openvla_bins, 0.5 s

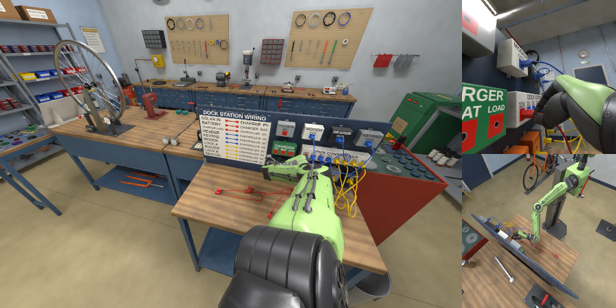R 390 30 805, 75 -1 66, 60 -40 -69, 0, tips 13 38 124, 17 54 126, 6 45 64, -10 42 57. Base. Head -60 36. Camera 703, 0 -82 -58

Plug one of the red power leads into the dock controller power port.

127 127 129 135 126 134 0 128 133 124 128 123 125 128 128 128 128 128 128 128 128 128 128 128
